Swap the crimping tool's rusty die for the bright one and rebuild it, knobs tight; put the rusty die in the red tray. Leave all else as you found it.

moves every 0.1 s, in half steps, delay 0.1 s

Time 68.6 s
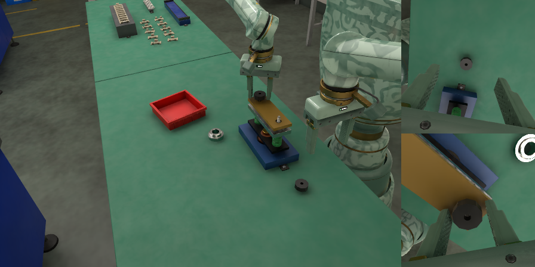C538 R532638458500600500408500539045e514561524 L557626383500600500405500469073e609559334

R500500500500616500500
R500500500500616500500
R502500502500616500500
R502498500500616500500
R502498500500616500500e503528507
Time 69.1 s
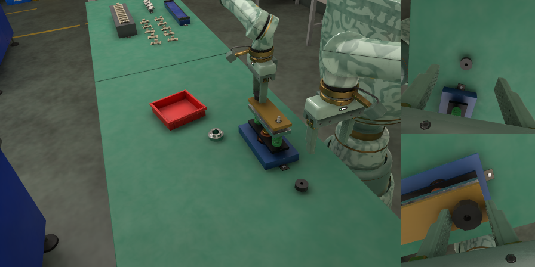C538 R532639458500600500488500599045e514569526 L557626383500600500405500469073e609559334

R500500500500616500500
R500500502500616500500
R500500502500618500500
R502500500500614500500
R502500500500588500500
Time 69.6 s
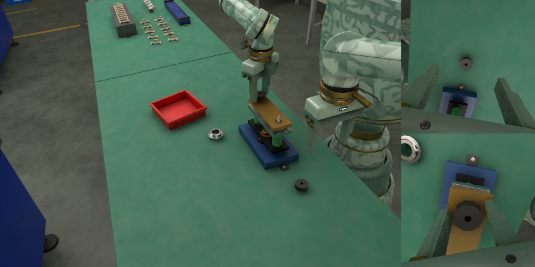C538 R532638458500600500580500560045e515577528 L557626383500600500405500469073e609559334

R502500500500558500500
R500500500500534500500
R500500500500518500460
R500498500500506500460
R502498500500494500463
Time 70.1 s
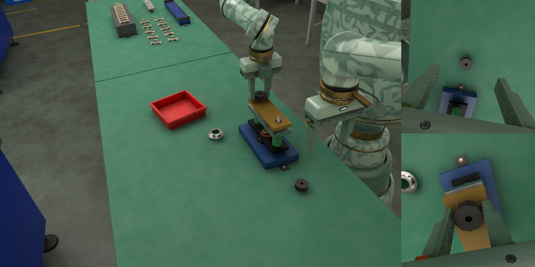C538 R532639458500600500597500523035e516582528 L557626383500600500405500469073e609558334

R500498500500476500500
R500498500500454500500
R500498500500424500500
R502498500500398500500
R502498500500386500500
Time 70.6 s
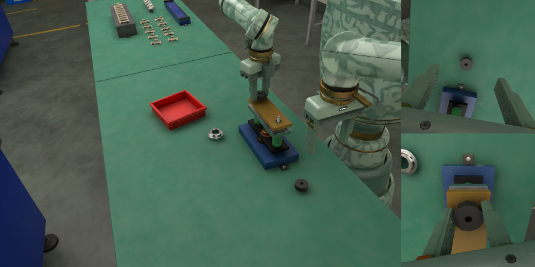C538 R532639458500600500573500568035e515578528 L557626383500600500405500469073e609558334

R502498500500382500500
R502498500500386502500e495460493
R504498501500384502500
R504498501500384500500
R504498503500384500500
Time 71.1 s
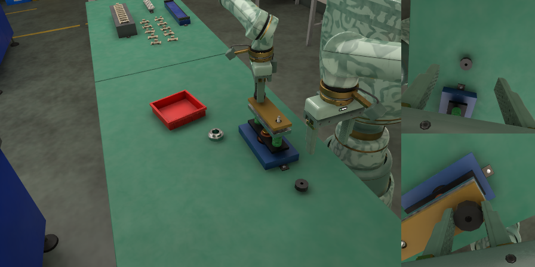C538 R532639457500600500488500599035e514570526 L557626383500600500405500469073e609558334

R504498503500382500500
R504498503500384500500
R503498505500384500500
R503498505500384502500
R501498504500382502500
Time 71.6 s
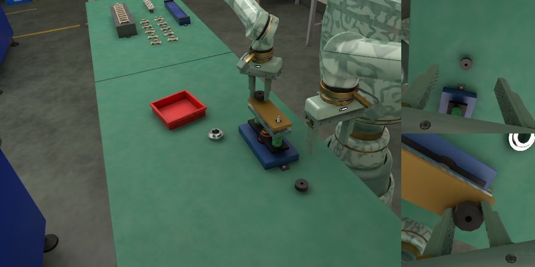C538 R532639457500600500408500539035e514562524 L557626383500600500405500469073e609558334

R501498504500384500500
R501498504500384500500
R499498504500384502500
R499498504500384502500
R499498504500384502500
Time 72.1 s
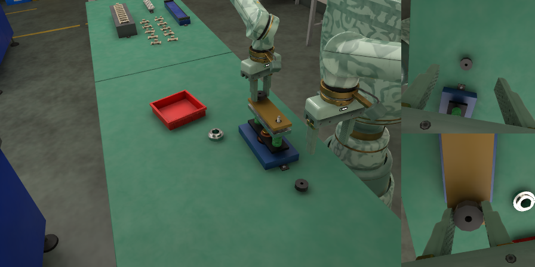C538 R533638457501600500427500432035e514554521 L557626383500600500405500469073e609558334

R497498504500384502500
R497498504500384502500
R497498504499384504500
R498498502499382504500
R496496501498382502500
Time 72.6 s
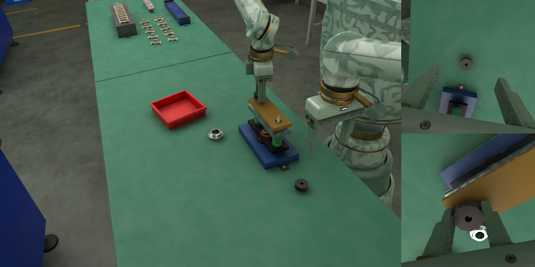C538 R533638458501600500512500401035e515549519 L557626383500600500405500469073e609558334

R496496499498384502500
R496496499498384502500
R498496500498390502500
R498496498498430502500
R498496498498472502500
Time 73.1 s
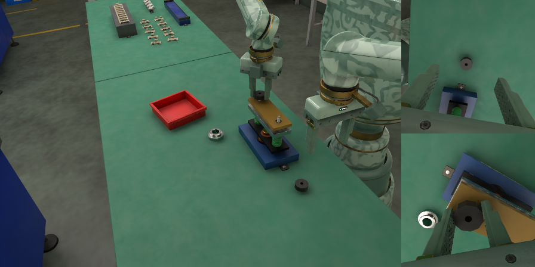C538 R532638458501600501591500459035e517544517 L557626383500600500405500469073e609558334

hold
hold
R498496498498548502510
R498498498498594500500
R500500500500616500500
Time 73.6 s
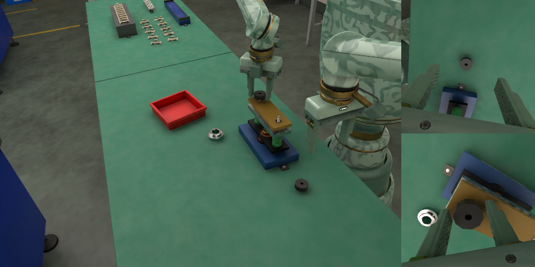C538 R532638458500600500582500442045e517544517 L557626383500600500405500469073e609558334

R500500500500616500500e495510505
R502500500500616500500
R502500500498616500500
R502498502498618500500
R500498502500616500500
